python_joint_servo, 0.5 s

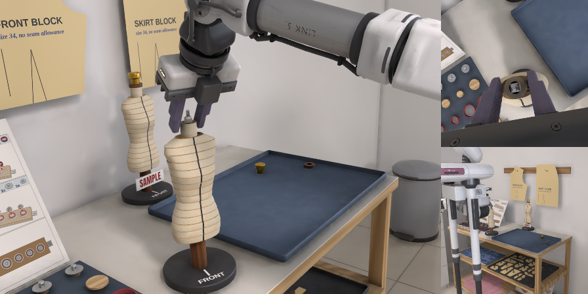R joints -110 92 74 99 73 75 22, 600 421 1038, 54 -11 -84, -20 -98 0, 33. Torso joints 624. Base. Camera 25 830 1213, 74 -61 -30, -65 -76 -5
arm.servo_j([-1.927, 1.604, 1.291, 1.729, 1.274, 1.303, 0.386])
arm.gripper.move(0.033)
torso.move(0.624)
base.move(0.000, 0.000, 0.000)

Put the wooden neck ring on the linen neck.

arm.servo_j([-1.948, 1.611, 1.273, 1.732, 1.255, 1.321, 0.397])
arm.gripper.move(0.042)
